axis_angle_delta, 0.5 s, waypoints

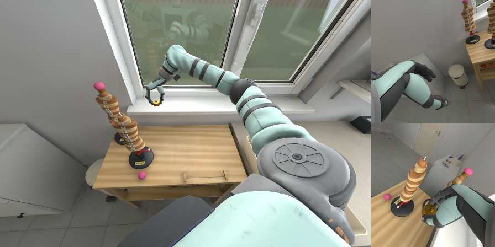R 535 -182 322, -22 10 -97, 43 90 0, 22, tips 13 21 104, 18 56 105, 3 56 105. L 220 500 407, 0 -20 -98, -100 -1 0, 51, tips 12 -7 104, 18 -71 105, 3 -71 105. Base. Head -33 45. Camera 90 -43 682, 55 -38 -74, -54 -84 3

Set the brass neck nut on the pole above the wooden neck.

right position: 0.1 11.5 5.7; rotation: 0.00 0.00 1.00 32.0; gripper: 0.8; thumb: -0.1 1.5 -0.4; index: 0.0 -0.7 -0.2; middle: 0.0 -0.7 -0.2
left position: -0.1 0.0 0.0; rotation: -0.92 -0.36 -0.13 0.1; gripper: 5.1; thumb: 0.0 0.1 0.0; index: 0.0 0.0 0.0; middle: 0.0 0.0 0.0
base: 0.0 0.0 0.0
head: 0.2 0.0
